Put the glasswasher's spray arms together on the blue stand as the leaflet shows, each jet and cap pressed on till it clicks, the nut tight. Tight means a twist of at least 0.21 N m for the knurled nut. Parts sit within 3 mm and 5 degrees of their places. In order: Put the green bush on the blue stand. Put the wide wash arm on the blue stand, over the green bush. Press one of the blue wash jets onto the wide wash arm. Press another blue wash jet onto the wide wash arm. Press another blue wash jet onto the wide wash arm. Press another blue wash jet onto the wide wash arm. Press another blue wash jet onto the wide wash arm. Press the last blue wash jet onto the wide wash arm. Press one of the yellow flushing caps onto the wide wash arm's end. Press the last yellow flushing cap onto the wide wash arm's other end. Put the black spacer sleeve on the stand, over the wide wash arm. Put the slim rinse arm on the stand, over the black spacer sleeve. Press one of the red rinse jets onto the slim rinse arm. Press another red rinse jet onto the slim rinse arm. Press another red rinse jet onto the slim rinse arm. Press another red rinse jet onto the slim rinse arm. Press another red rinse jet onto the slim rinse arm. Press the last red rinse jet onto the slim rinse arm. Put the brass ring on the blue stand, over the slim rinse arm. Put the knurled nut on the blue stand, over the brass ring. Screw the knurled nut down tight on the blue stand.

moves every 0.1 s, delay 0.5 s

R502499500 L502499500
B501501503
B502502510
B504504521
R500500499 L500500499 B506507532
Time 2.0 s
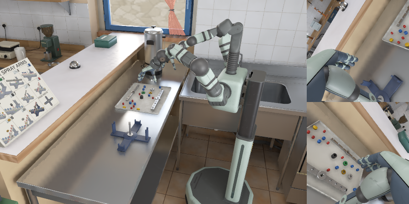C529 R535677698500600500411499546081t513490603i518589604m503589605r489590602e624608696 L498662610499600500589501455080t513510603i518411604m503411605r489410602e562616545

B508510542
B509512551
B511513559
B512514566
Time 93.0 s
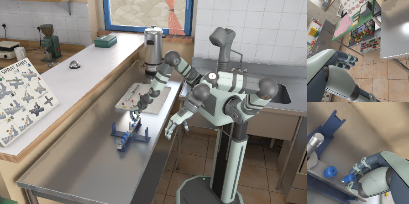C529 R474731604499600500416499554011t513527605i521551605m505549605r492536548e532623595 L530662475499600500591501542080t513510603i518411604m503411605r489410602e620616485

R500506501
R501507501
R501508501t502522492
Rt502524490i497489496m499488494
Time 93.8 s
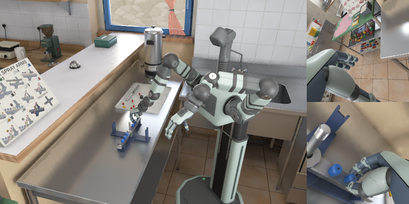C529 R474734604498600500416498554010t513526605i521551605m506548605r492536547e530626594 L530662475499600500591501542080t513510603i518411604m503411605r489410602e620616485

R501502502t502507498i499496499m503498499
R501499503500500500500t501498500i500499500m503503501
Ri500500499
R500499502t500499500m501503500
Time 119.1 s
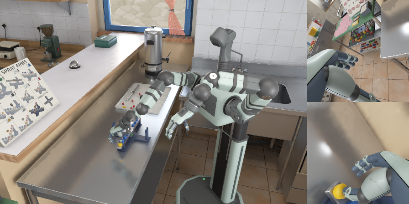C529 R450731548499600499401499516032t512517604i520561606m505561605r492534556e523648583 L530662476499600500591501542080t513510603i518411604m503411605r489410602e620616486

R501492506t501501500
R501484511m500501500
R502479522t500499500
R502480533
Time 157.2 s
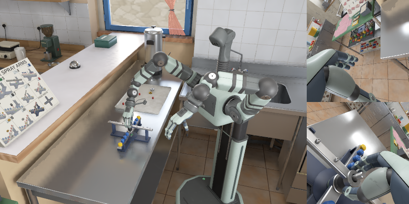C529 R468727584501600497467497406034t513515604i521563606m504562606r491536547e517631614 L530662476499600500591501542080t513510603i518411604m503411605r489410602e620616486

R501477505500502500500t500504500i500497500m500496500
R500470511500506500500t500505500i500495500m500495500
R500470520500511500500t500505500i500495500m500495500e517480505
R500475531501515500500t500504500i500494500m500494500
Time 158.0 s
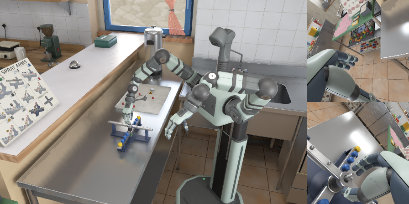C529 R467717587500600496461497408033t513517604i520562606m505562606r491534555e523623616 L530662476499600500591501542080t513510603i518411604m503411605r489410602e621616486

R499501543501518500500t500502499i500498499m500498499
R499503543501519500500t500499500i500501500m500501500r500500501
R499505543501519500500
R499507542501518500500
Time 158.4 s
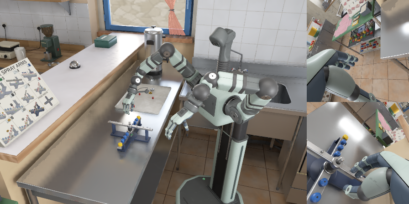C529 R467711601500600497442497418025t513520605i520558606m505557606r491534555e527618620 L530662476499600500591501542080t513510603i518411604m503411605r489410602e620616486

R499508541501518500500
R499509541501518500500
R499510541500518500500
R499512541500519500500
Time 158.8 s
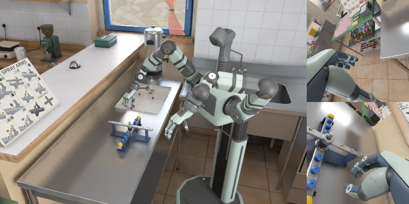C529 R466712619499600498423498437021t513522604i520556605m505556605r492534555e529616626 L530662476499600500591501542080t513510603i518411604m503411605r489410602e620616486

R499513541501519500500
R499514540501518500500
R499515539501518500500
R499517538501518500500
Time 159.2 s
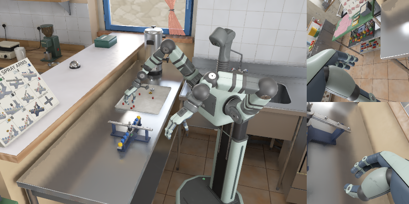C529 R466715636499600499409498459022t513522604i520557605m505557605r491534556e528616631 L530662476499600500591501542080t513510603i518411604m503411605r489410602e620616486

R499519535501518500500
R500521531500517500500
R500521524500514500500
R501519516501509500500
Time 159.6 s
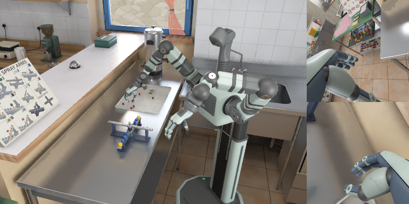C529 R465721656499600500401499489022t513522604i520557605m505557605r491534556e524621638 L530662476499600500591501542080t513510603i518411604m503411605r489410602e620616486

R501513508501505500500
R501506502
R501501500500501500500
hold
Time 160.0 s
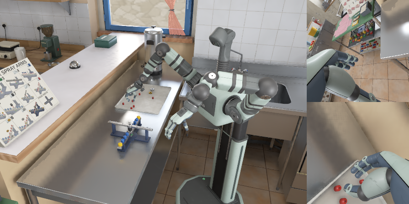C529 R465729668499600500401499512022t513522604i520557605m505557605r491534556e520625642 L530662476499600500591501542080t513510603i518411604m503411605r489410602e620616486

hold
R500508496
R499517494
R499520495
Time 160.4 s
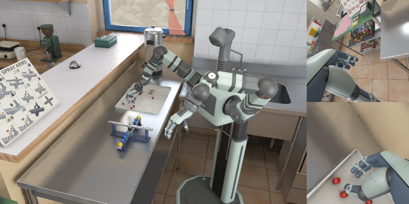C529 R464735673499600501402499521022t513522604i520557605m505557605r491534556e517630643 L529662476499600500591501542080t513510603i518411604m503411605r489410602e620616486

R500518498t500501500i500499500m500499500
R501514500t500504500i500496500m500496500
R502510501
R501505500i500496500m500495500
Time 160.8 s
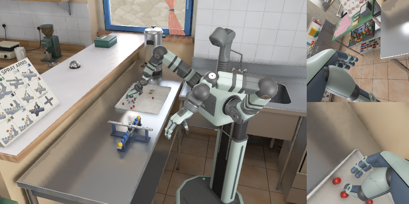C529 R464737672500600501402499521022t513522604i520557605m505557605r491534556e515632643 L530662476499600500591501542080t513510603i518411604m503411605r489410602e620616486

Rt500503500i500496500m500495500
Rt500503500i500496500m500495500
Ri500496500m500495500
Ri500495500m500495500
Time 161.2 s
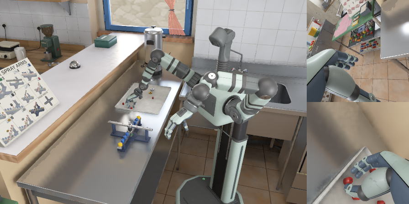C529 R464744671500600501402500521020t513523604i520556605m505556605r491534556e513636644 L529662476499600500591501542080t513510603i518411604m503411605r489410602e620616486

Rt500498500i500495500m500501500
Rt500502500i500499500m500499500
Rt500507498i499499499m500497498r500500499
R501499499t501511497i499499499m500495498r500500497
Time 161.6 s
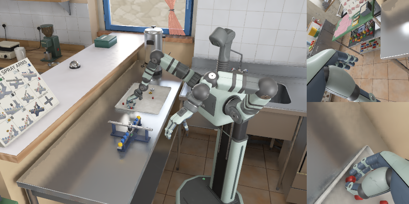C529 R464746671500600501402499521011t513527604i520551605m505550605r491534556e512637644 L530662476499600500591501542080t513510603i518411604m503411605r489410602e620616486

Rt501508498m500497498
Ri500497499m499496498
Rt500507498r500500498
Rr500500498
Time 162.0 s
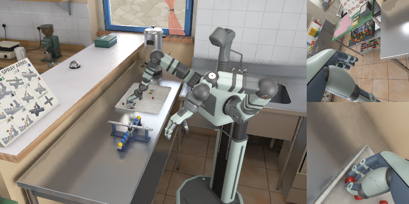C529 R464746671499600501402499521010t513525605i520547606m505549606r491534556e512637644 L530662476499600500591501542080t513510603i518411604m503411605r489410602e620616486

Rt500508498i499496499r500500498
R501494499r500500498
R501485497r500500498
R499475492500497500500
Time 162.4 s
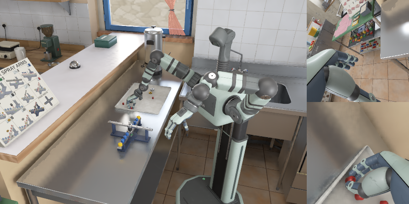C529 R464746671500600501402499521008t513528604i520548605m505548605r491534553e512637644 L529662476499600500591501542080t513510603i518411604m503411605r489410602e620616486

R496469484500492500500i499496498r500501498
R492468476500487500500
R489469470499483500500
R488473466499481500500
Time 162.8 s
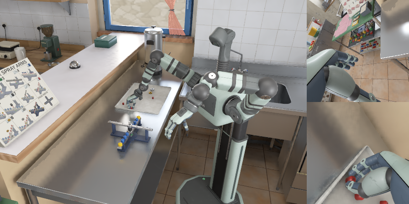C529 R464745671500600501402499521008t513528604i520548606m505548605r491534551e513637644 L529662476499600500591501542080t513510603i518411604m503411605r489410602e620616486

R487477463500480500500r500501499
R486480461500480500500
R486483461499481500500
R486485460499481500500
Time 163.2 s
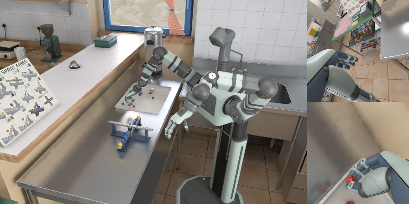C529 R461732663499600501400499508007t513528604i520548605m505548605r491535548e518627639 L530662476499600500591501542080t513510603i518411604m503411605r489410602e620616486

R486486460499481500500
R485487458500480501500e494506487
R485489458500480501500e492509487
R485491458499481500500
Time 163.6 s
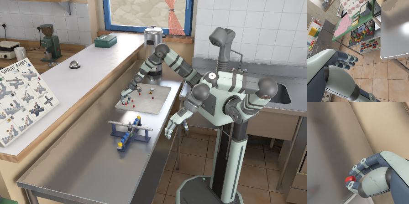C529 R456724650500600501402500482007t513528604i520548605m505548605r491535548e520624635 L530662476499600500591501542080t513510603i518411604m503411605r489410602e620616486

R485492458499481500500
R485493459499481500500
R485495458499481500500
R486497460500482501500
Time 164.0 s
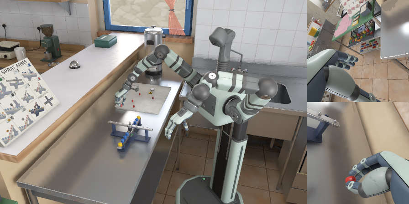C529 R449718632499600500410499455007t513528604i520548605m505548605r491536547e519625631 L530662476499600500591501542080t513510603i518411604m503411605r489410602e620616486

R486499461500482501500
R489502468499485500500
R492506477499490500500
R496506487499495501500
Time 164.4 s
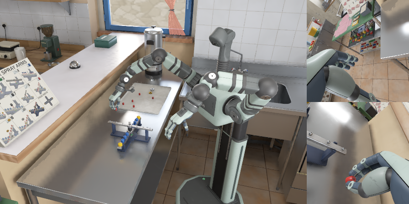C529 R442715614500600499427499432007t513528604i520548605m505548605r491536547e515630627 L530662476499600500591501542080t513510603i518411604m503411605r489410602e620616486

hold
R501499499
R501499500500500500500
hold
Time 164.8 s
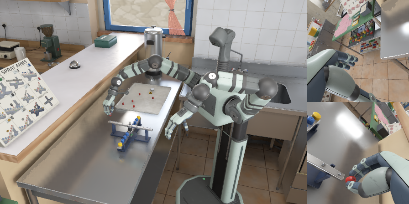C529 R436715598500600499446500416007t513528604i520548605m505548605r491536547e509640626 L530662476499600500591501542080t513510603i518411604m503411605r489410602e621616486

hold
R505504499501500500500
R508509499
R507510499501500501500
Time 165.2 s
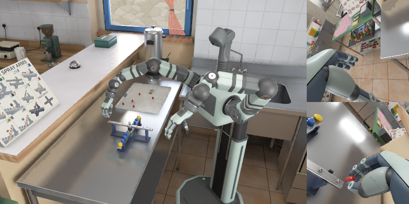C529 R434716595499600499450499413007t513528604i520548605m505548605r491536547e507644626 L530662476499600500591501542080t513510603i518411604m503411605r489410602e621616486

R504510500
R502508500
R501506500
R500503500
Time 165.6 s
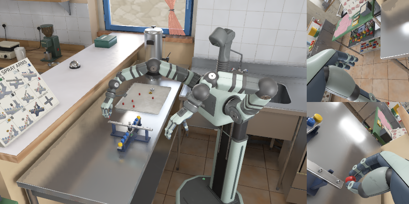C529 R434717594500600499450499413007t513528604i520548605m505548605r491536547e507644625 L529662476499600500591501542080t513510603i518411604m503411605r489410602e621616486

R501503501
R501503501
R502502501
hold
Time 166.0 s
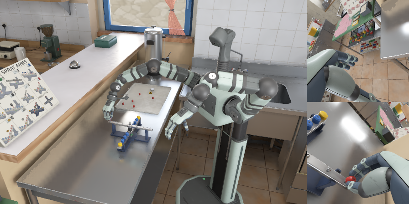C529 R436722594499600500450500413007t513528604i520548605m505548605r491536547e507644623 L530662476499600500591501542080t513510603i518411604m503411605r489410602e621616486

R501501501t500509497i499495498m500496499r500501499
Rt500510497
Rt500511496i499494498
Rt500508498i499496499
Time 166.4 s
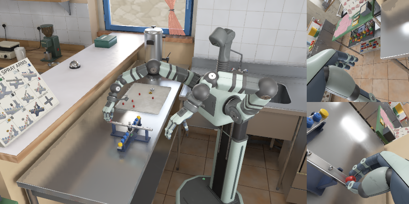C529 R436723594499600500450500413007t513528604i520548605m505548605r491536547e507645623 L530662476499600500591501542080t513510603i518411604m503411605r489410602e621616486

Rt500503499i500499499m500499499
Rt500499500i500501500m500500499
Rm500501500
Rt500499500i500501500m500501500
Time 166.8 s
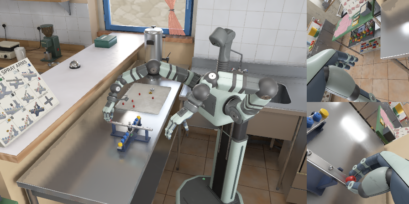C529 R436723594499600500450500413007t513528604i520548605m505548605r491536547e507646623 L530662476499600500591501542080t513510603i518411604m503411605r489410602e621616486

Rt500499500i500501500m500501500
Rt500497500i500503500m500504500
Rt500495500i500507500m500508500r500499503
Rr500498505
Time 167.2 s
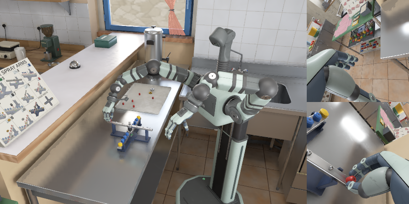C529 R436723594499600500450500413009t512527604i520549605m505548605r491537547e507646623 L530662476499600500591501542080t513510603i518411604m503411605r489410602e621616486

Rt500498500m500504500r500498506
R502498500r500498506
R501492500
R500487498
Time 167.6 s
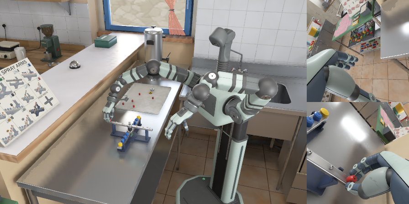C529 R436724594499600500450500413013t512525604i520551605m505551605r491537547e507646623 L530662476499600500591501542080t513510603i518411604m503411605r489410602e621616486

R497488493r500500501
R495493488
R497500490
R499505495
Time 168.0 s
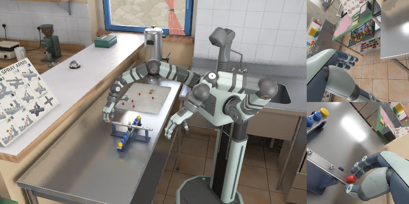C529 R436723594499600500450500413022t512522604i520556605m505556605r491534553e507646623 L530662476499600500591501542080t513510603i518411604m503411605r489410602e621616486

R501506500
R502507502t500501500
R501507502
hold
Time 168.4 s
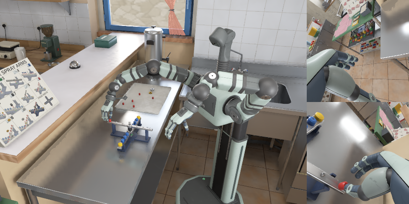C529 R434720591499600500450500413022t512522604i520557605m505556605r491534555e507645623 L530662476499600500591501542080t513510603i518411604m503411605r489410602e621616486

hold
Rt501500501
hold
R502502501
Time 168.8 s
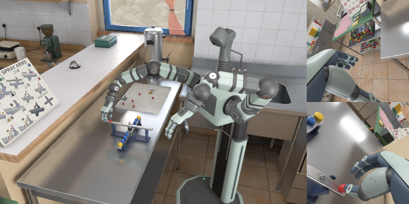C529 R434721590499600500450500413021t512523604i520557605m505556605r491534555e506647622 L530662476499600500591501542080t513510603i518411604m503411605r489410602e620616486

R502497502
R503490505
R505484510t501499500
R509482520
R513484531500499500500t500499499
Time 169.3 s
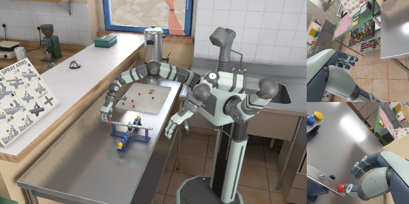C529 R434720590499600501450500413021t512523605i520557605m505556605r491534555e506647622 L530662476499600500591501542080t513510603i518411604m503411605r489410602e620616486

R517489542
R518495548
R519499550
R519502550
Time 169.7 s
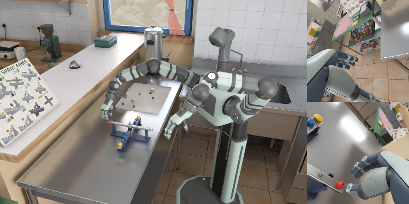C529 R435716593499600500450500413022t513522605i520557605m505556605r491534555e508644623 L529662476500600500591501542080t513510603i518411604m503411605r489410602e620616486

R520504550
R520505550
R519507549
R519509549
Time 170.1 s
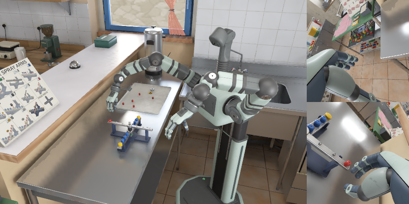C529 R441713611499600500451500413022t513522604i520557605m505556605r491534555e511636630 L530662476499600500591501542080t513510603i518411604m503411605r489410602e621616486

R519510550
R519511549
R519513549
R519515549500500500500
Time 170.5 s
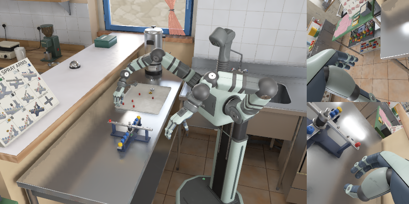C529 R450715632499600500451500413022t513522604i520557605m505556605r491534555e514633640 L530662476499600500591501542080t513510603i518411604m503411605r489410602e620616486

R517516546
R517518543
R515520537
R512520530
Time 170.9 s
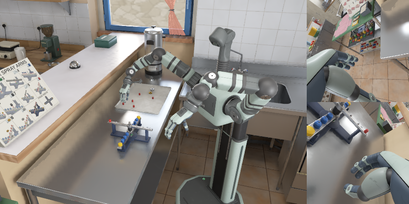C529 R457720653499600501451500413022t513522604i520557605m505556605r491534555e516635652 L529662476499600500591501542080t513510603i518411604m503411605r489410602e620616486

R508518519
R506515510
R503509504
hold
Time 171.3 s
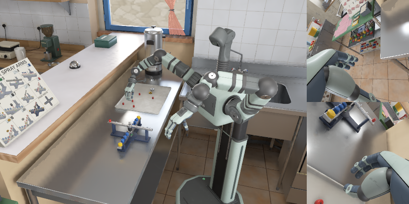C529 R465727672499600500451500413022t513522604i520557605m505556605r491534555e518642665 L529662476499600500591501542080t513510603i518411604m503411605r489410602e620616486

R501499500
hold
R502501499
R503509498
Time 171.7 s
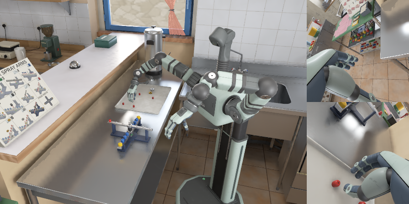C529 R468735679500600500451500413022t513522604i520557605m505556605r491534555e520650672 L529662476499600500591501542080t513510603i518411604m503411605r489410602e620616486

R505517498500501500500
R504520499
R502518499m501499500
R502514500t500504500i500497500m501496500
R502510500m500496500
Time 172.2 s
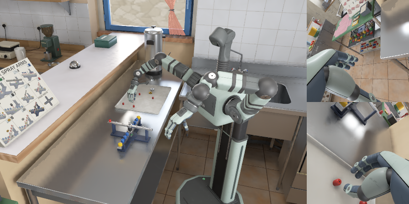C529 R467735679499600501451500413022t513522604i520557605m505556605r491534555e520651672 L529662476499600500591501542080t513510603i518411604m503411605r489410602e620616486

Ri500496500m500495500
R501500499t500503500i500496500m500495500
R501499499t499503500m500495500
Ri500496500m500495500
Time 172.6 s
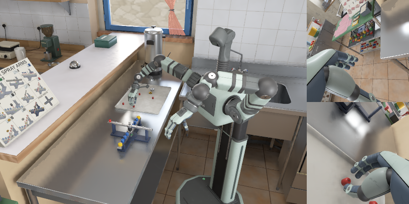C529 R468744679500600500450500413022t513522604i520557605m505556605r491534555e518656673 L529662476499600500591501542080t513510603i518411604m503411605r489410602e620616486

Rt500499500i500496500m500497500
Rt500498500i500496500m500500499
Ri500496500m500501499
Ri500496500m500501500
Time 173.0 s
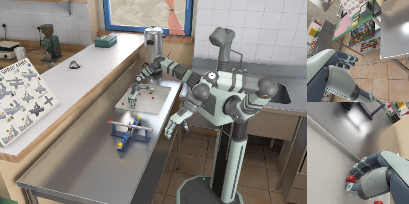C529 R468746679500600500450500413014t513525604i520553605m505551605r491534555e518657673 L529662476499600500591501542080t513510603i518411604m503411605r489410602e620616486

R501498499i500495500
R501490498t500502500i499500500
R500481495t501507499i499499499m500497499r500500499
R499473488m500498499r500500498
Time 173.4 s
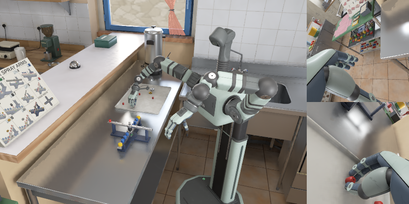C529 R468746679500600500450500413011t513525604i520548605m506548605r491534555e518657673 L529662476499600500591501542080t513510603i518411604m503411605r489410602e620616486

R497470480i499497499m500497499
R494468469t500506499i499496499r500500498
R491469461t500506498i499495498m499496498r500500498
R490472456t500507498i499495498r500500498
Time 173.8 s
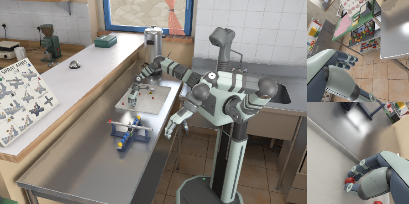C529 R468745679500600500450500413011t513524604i521545606m506549605r491534555e518656673 L529662476499600500591501542080t513510603i518411604m503411605r489410602e620616486

R490476454t501508498i499495498m499496498r500500498
R489479451r500500498
R489482450
R489485451m500497499r500501498
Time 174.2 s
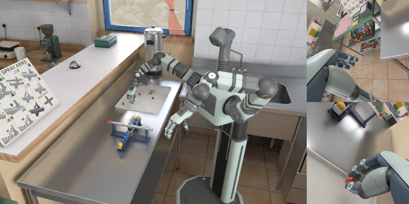C529 R466731669499600500450500413008t513526604i520546605m506548605r491534553e517642662 L530662476499600500591501542080t513510603i518411604m503411605r489410602e620616486

R489486450
R489488450
R489489448
R488491449r500501499
